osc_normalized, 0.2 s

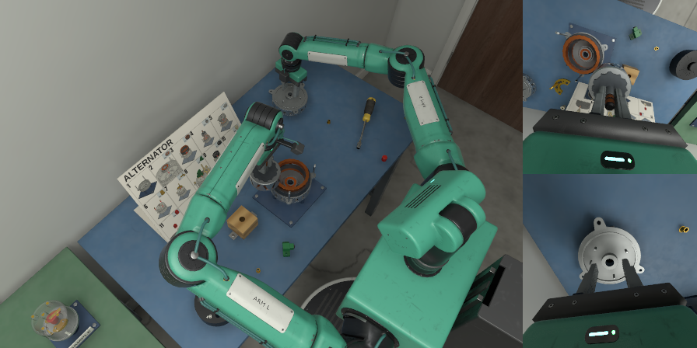R 696 -495 71, -2 0 -100, -99 17 2, 46. L 510 -70 281, 0 0 -100, 0 100 0, 16. Camera 146 429 1306, 30 -40 -87, -82 -58 -2

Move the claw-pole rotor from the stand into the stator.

[0.002, 0.001, -0.002, 0.000, 0.000, 0.000, 0.16, -0.084, -0.254, -0.027, 0.000, 0.000, 0.000, 1.00]
